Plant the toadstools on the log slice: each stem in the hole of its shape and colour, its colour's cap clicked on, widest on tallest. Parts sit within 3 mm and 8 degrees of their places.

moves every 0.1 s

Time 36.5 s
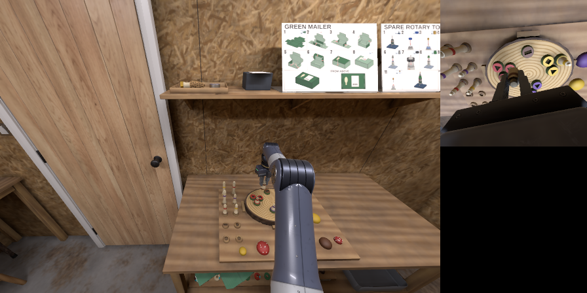C529 R561654411499600499597501526022e547571331

R528522520
R515523511501499500500
R505514504
hold
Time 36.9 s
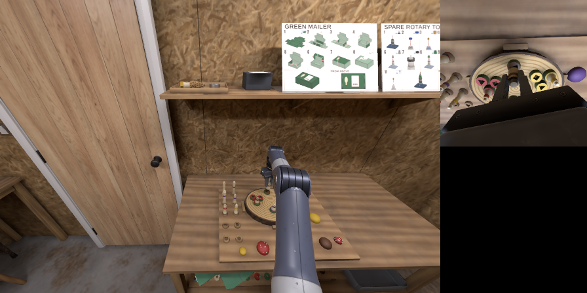C529 R570663417500600499596501529022e552582337

hold
hold
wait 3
R499499498
hold
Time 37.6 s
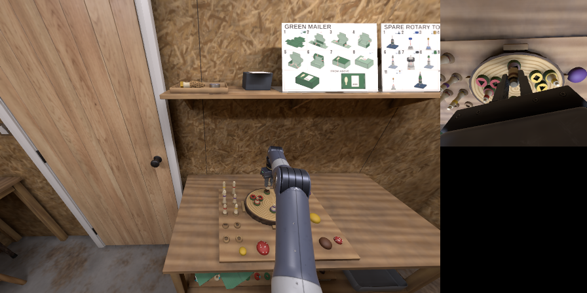C529 R569663417500600500596500529022e551582337

hold
hold
R501502499
R501505499
R500507499
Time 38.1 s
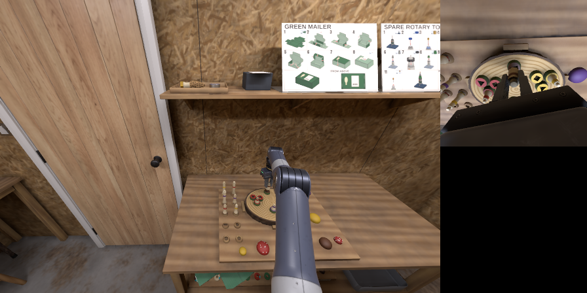C529 R569664417500600499596500529022e552582337

R500508499
R500510500
R500512499
R500509499
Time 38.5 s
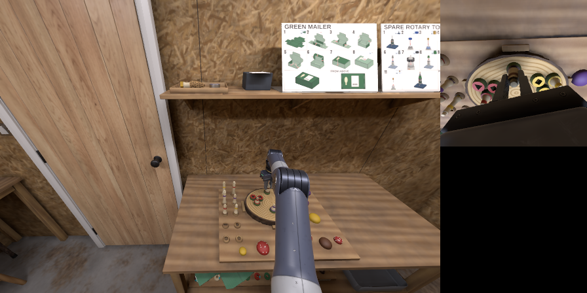C529 R569669417500600500596500529022e552584338

hold
hold
R500501499500500500511
hold
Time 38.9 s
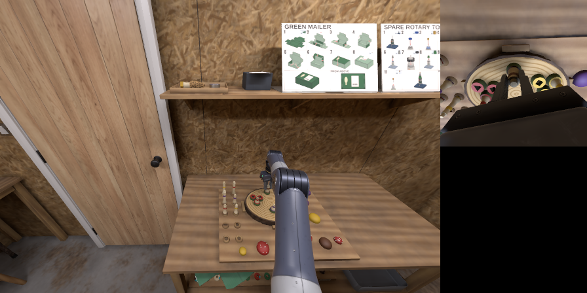C529 R569670417500600499596500529029e552584338

R500500499
hold
R500492499
R500481499
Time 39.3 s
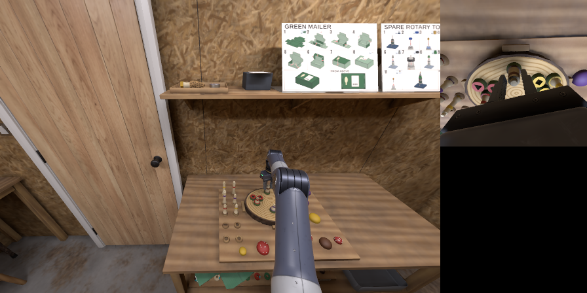C529 R569667417500600499596500529033e552584338

R500467499
R500456499
R491457496500500500497
R476466492500500500497
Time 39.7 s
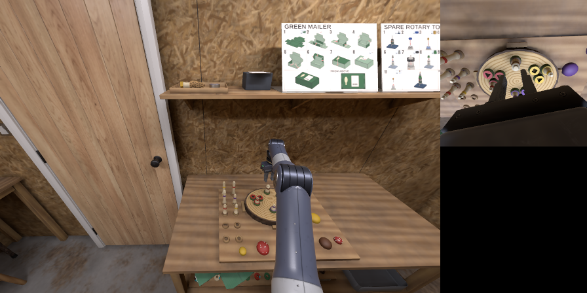C529 R567650416500600500596500529030e550577335

R462480489
R454493488
R452502487
R451507487
